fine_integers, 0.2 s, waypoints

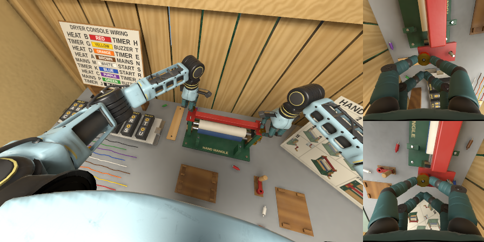R 501 -284 1017, 0 0 -100, 99 14 0, 18, tips 18 -17 130, 19 16 130, -19 5 130, -19 -4 130. L 555 83 1018, -1 0 -100, -99 15 1, 18, tips 18 18 129, 19 -16 131, -19 -4 130, -19 5 130. Base. Camera 122 16 1550, 53 13 -84, 24 -97 0
50144,-28448,101696,-20567,-23741,17,1774,1804,-1746,12954,1857,1647,13017,-1857,491,12981,-1857,-398,13031,55490,8265,101788,20447,-23819,-95,1778,1850,1758,12930,1857,-1640,13074,-1857,-376,12970,-1857,513,12984,0,0,0

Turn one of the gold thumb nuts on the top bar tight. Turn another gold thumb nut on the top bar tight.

49934,-28479,101726,-21675,-22719,22,306,1861,1465,11014,1857,-2941,9318,-1857,-3611,8948,-1857,3833,8772,55606,8206,101934,19256,-24740,10,286,1826,-1408,11097,1857,3059,9173,-1857,3717,8847,-1857,-3653,8906,-1,-3,-2
